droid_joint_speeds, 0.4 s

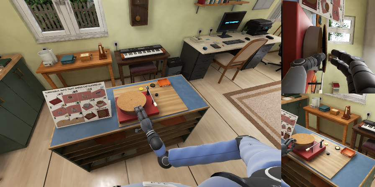R joints 27 42 -95 122 70 -17 18, 623 -48 999, 94 33 5, -4 -2 100, 16, tips 0 -20 177, 15 18 178, -15 18 178. Torso joints 863. Base. Head -7 46. Camera 134 -16 1680, 69 -8 -72, -12 -99 0

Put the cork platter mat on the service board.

[0.04, -0.02, 0.01, -0.04, -0.02, -0.03, 0.03, 0.90, 0.000, 0.000, 0.000, 0.000, 0.000, 0.000, 0.000, 0.000, 0.000, 0.001, 0.000, 0.000, 0.000, 0.00, 0.00]
